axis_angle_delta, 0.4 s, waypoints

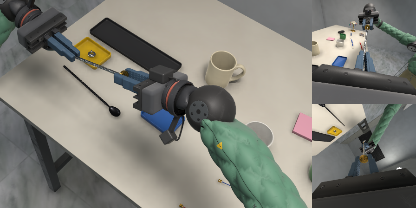R 727 -372 306, 55 76 -34, -71 64 29, 24. L 820 -244 255, -58 -80 -13, -81 59 0, 6. Camera 238 -400 922, 57 -5 -82, 4 -100 9

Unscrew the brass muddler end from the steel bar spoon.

right position: 0.0 0.0 0.0; rotation: -0.55 -0.76 0.34 51.2; gripper: 0.0
left position: 0.0 0.1 0.0; rotation: -0.77 0.63 0.12 0.4; gripper: 0.0
